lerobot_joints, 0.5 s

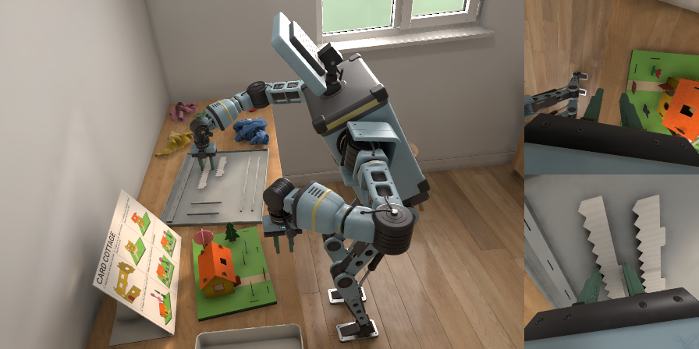R joints 109 30 -101 56 -87 74 -57, 639 -291 18, 0 0 -100, -99 12 0, 38. L joints 124 93 -96 132 -89 92 -51, 331 418 152, 0 0 -100, 100 0 0, 30. Torso joints 417. Base. Camera 351 1296 1036, 2 -82 -57, -99 4 -10
{"right_j1.pos": 108.6, "right_j2.pos": 30.2, "right_j3.pos": -101.4, "right_j4.pos": 56.1, "right_j5.pos": -86.9, "right_j6.pos": 74.4, "right_j7.pos": -57.2, "right_grip.pos": 35, "left_j1.pos": 123.9, "left_j2.pos": 93.0, "left_j3.pos": -96.0, "left_j4.pos": 131.8, "left_j5.pos": -88.9, "left_j6.pos": 92.2, "left_j7.pos": -51.2, "left_grip.pos": 27, "t1.pos": 417.2, "forward.pos": 0.0, "left.pos": 0.0, "turn_left.pos": 0.0}

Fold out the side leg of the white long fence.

{"right_j1.pos": 112.5, "right_j2.pos": 32.8, "right_j3.pos": -101.0, "right_j4.pos": 61.8, "right_j5.pos": -86.2, "right_j6.pos": 76.2, "right_j7.pos": -56.3, "right_grip.pos": 0, "left_j1.pos": 123.0, "left_j2.pos": 87.5, "left_j3.pos": -94.9, "left_j4.pos": 133.7, "left_j5.pos": -87.5, "left_j6.pos": 88.3, "left_j7.pos": -57.7, "left_grip.pos": 47, "t1.pos": 417.7, "forward.pos": 0.0, "left.pos": 0.0, "turn_left.pos": 0.0}
